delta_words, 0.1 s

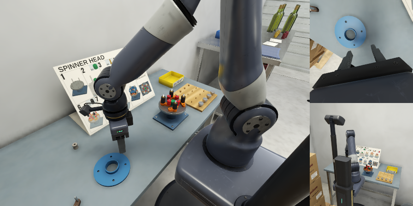R -102 420 343, 0 100 0, -33 0 94, 59. Base. Camera 1314, 2 60 80, 100 -3 0

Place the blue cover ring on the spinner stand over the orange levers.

R left 20 down 26 near 31 ccw 1 B500500500
